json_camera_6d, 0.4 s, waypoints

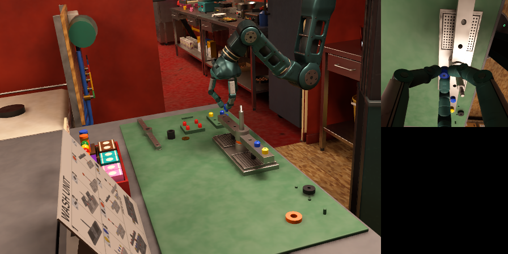R 120 -77 1321, 5 93 36, 98 2 -20, 13, tips 0 -15 151, 13 7 152, -12 7 152. Base. Camera 1487, -9 -93 -37
{"arm": {"position": [0.120, -0.077, 1.321], "rotation": [0.192, -0.366, 0.910, 0.980, 0.023, -0.197], "gripper": 0.013, "thumb": [0.000, -0.015, 0.151], "index": [0.013, 0.007, 0.152], "middle": [-0.012, 0.007, 0.152]}, "base": [0.000, 0.000, 0.000]}

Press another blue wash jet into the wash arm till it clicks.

{"arm": {"position": [0.157, -0.076, 1.239], "rotation": [-0.029, -0.348, 0.937, 0.999, -0.051, 0.012], "gripper": 0.000, "thumb": [0.000, -0.002, 0.144], "index": [-0.005, -0.004, 0.141], "middle": [0.006, -0.004, 0.141]}, "base": [0.000, 0.000, 0.000]}
